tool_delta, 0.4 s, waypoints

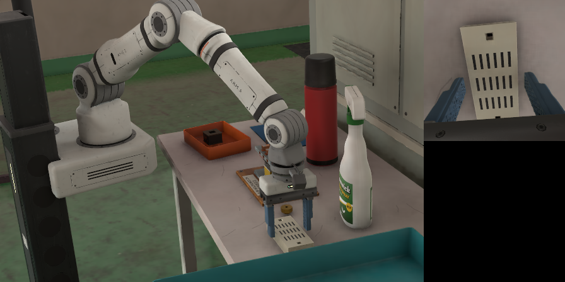R 111 719 1340, -1 100 0, -97 -1 -26, 70. Camera 1553, -3 36 93, 100 8 0

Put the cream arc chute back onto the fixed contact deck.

R500500514
